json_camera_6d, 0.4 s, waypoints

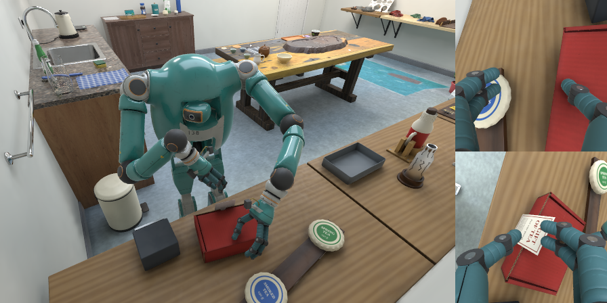R -37 126 890, 52 68 51, 70 1 -72, 24, tips 0 -21 146, 12 20 146, -12 20 146. L 48 286 771, -52 85 -3, -46 -25 86, 79, tips 0 48 145, 12 -47 146, -12 -48 147. Base. Camera 797, 2 -79 -62
{"right": {"position": [-0.037, 0.126, 0.890], "rotation": [0.491, -0.733, 0.470, 0.696, 0.006, -0.718], "gripper": 0.024, "thumb": [0.000, -0.021, 0.146], "index": [0.012, 0.020, 0.146], "middle": [-0.012, 0.020, 0.146]}, "left": {"position": [0.048, 0.286, 0.771], "rotation": [-0.722, -0.460, -0.517, -0.456, -0.246, 0.855], "gripper": 0.079, "thumb": [0.000, 0.048, 0.145], "index": [0.012, -0.047, 0.146], "middle": [-0.012, -0.048, 0.147]}, "base": [0.000, 0.000, 0.000]}

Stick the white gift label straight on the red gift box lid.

{"right": {"position": [-0.028, 0.130, 0.866], "rotation": [0.750, -0.591, 0.298, 0.590, 0.394, -0.705], "gripper": 0.024, "thumb": [0.000, -0.021, 0.145], "index": [0.012, 0.020, 0.146], "middle": [-0.012, 0.020, 0.146]}, "left": {"position": [0.049, 0.293, 0.777], "rotation": [-0.735, -0.452, -0.505, -0.448, -0.235, 0.863], "gripper": 0.085, "thumb": [0.000, 0.054, 0.146], "index": [0.012, -0.048, 0.146], "middle": [-0.012, -0.048, 0.146]}, "base": [0.000, 0.000, 0.000]}
